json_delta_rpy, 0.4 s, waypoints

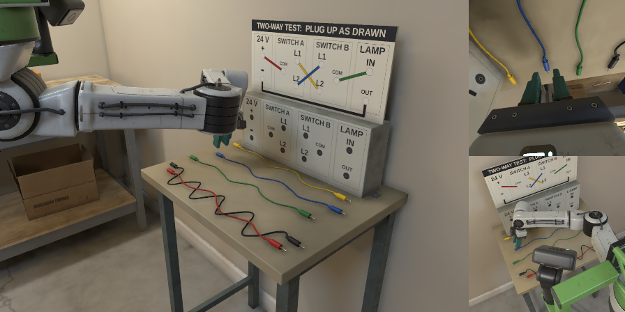R 926 197 58, -1 34 -94, -100 0 1, 26. Base. Camera 249 -712 499, 58 71 -40, 77 -63 -2

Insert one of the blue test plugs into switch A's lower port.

{"arm": {"position": {"x": -0.3, "y": 5.5, "z": -41.7}, "rotation": {"roll": 0.0, "pitch": -0.3, "yaw": 1.3}}}
